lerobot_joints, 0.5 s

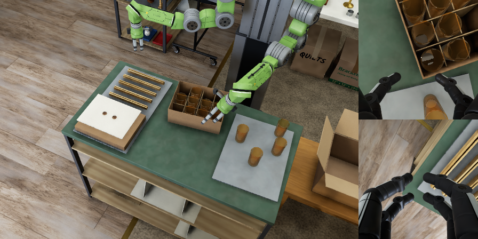R joints 66 -5 71 41 129 136 27, 268 -616 147, 0 0 -100, 81 59 0, 15, tips 19 -15 146, 18 15 147, -18 15 146, -18 -15 147. L joints -15 6 78 13 63 -118 45, 542 -26 172, -8 -38 -92, -98 21 0, 126, tips 18 98 131, 18 -104 128, -18 -37 147, -18 37 147. Torso joints 773. Base. Camera 1588 208 1482, -56 -23 -79, -42 91 3
{"right_j1.pos": 66.0, "right_j2.pos": -4.6, "right_j3.pos": 70.7, "right_j4.pos": 40.8, "right_j5.pos": 128.9, "right_j6.pos": 136.3, "right_j7.pos": 26.6, "right_grip.pos": 12, "right_thumb_x.pos": 18.7, "right_thumb_y.pos": -15.4, "right_thumb_z.pos": 146.4, "right_index_x.pos": 18.4, "right_index_y.pos": 15.4, "right_index_z.pos": 146.8, "right_middle_x.pos": -18.4, "right_middle_y.pos": 15.2, "right_middle_z.pos": 146.2, "right_ring_x.pos": -18.4, "right_ring_y.pos": -15.2, "right_ring_z.pos": 146.7, "left_j1.pos": -14.8, "left_j2.pos": 6.5, "left_j3.pos": 78.1, "left_j4.pos": 12.7, "left_j5.pos": 62.6, "left_j6.pos": -117.6, "left_j7.pos": 45.1, "left_grip.pos": 100, "left_thumb_x.pos": 18.4, "left_thumb_y.pos": 98.2, "left_thumb_z.pos": 130.8, "left_index_x.pos": 18.4, "left_index_y.pos": -103.6, "left_index_z.pos": 128.0, "left_middle_x.pos": -18.4, "left_middle_y.pos": -37.5, "left_middle_z.pos": 147.0, "left_ring_x.pos": -18.4, "left_ring_y.pos": 37.3, "left_ring_z.pos": 147.1, "t1.pos": 772.6, "forward.pos": 0.0, "left.pos": 0.0, "turn_left.pos": 0.0}

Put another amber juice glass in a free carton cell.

{"right_j1.pos": 66.0, "right_j2.pos": -4.5, "right_j3.pos": 70.6, "right_j4.pos": 40.8, "right_j5.pos": 128.9, "right_j6.pos": 136.2, "right_j7.pos": 26.7, "right_grip.pos": 12, "right_thumb_x.pos": 18.7, "right_thumb_y.pos": -15.5, "right_thumb_z.pos": 146.4, "right_index_x.pos": 18.4, "right_index_y.pos": 15.8, "right_index_z.pos": 146.8, "right_middle_x.pos": -18.4, "right_middle_y.pos": 16.0, "right_middle_z.pos": 146.2, "right_ring_x.pos": -18.4, "right_ring_y.pos": -15.3, "right_ring_z.pos": 146.7, "left_j1.pos": -0.9, "left_j2.pos": 9.9, "left_j3.pos": 74.3, "left_j4.pos": 11.2, "left_j5.pos": 63.4, "left_j6.pos": -117.7, "left_j7.pos": 39.8, "left_grip.pos": 100, "left_thumb_x.pos": 18.4, "left_thumb_y.pos": 98.5, "left_thumb_z.pos": 130.4, "left_index_x.pos": 18.4, "left_index_y.pos": -103.6, "left_index_z.pos": 128.1, "left_middle_x.pos": -18.4, "left_middle_y.pos": -37.4, "left_middle_z.pos": 147.0, "left_ring_x.pos": -18.4, "left_ring_y.pos": 37.4, "left_ring_z.pos": 147.0, "t1.pos": 772.6, "forward.pos": -0.1, "left.pos": 0.0, "turn_left.pos": 0.0}
